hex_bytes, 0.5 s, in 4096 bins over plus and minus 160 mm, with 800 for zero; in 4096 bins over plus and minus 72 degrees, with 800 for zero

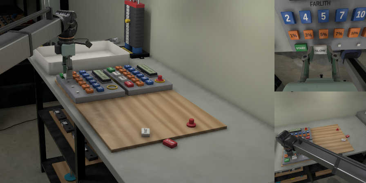R -276 541 1579, 0 100 0, 42 0 -91, 40. Base. Camera 618, 1 36 93, 100 -3 0

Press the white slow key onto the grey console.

7FF8028E2800800800AF8800800800
